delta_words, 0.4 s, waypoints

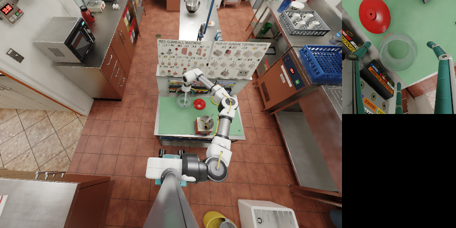R 132 978 605, 0 100 0, -90 0 -43, 175, tips 0 -96 200, 83 48 199, -84 48 199. Base. Camera 2026, 0 92 40, 100 0 0

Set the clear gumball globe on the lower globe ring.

R right 3 down 90 away 4 tipaway 0i500500500m500500500 B500500500
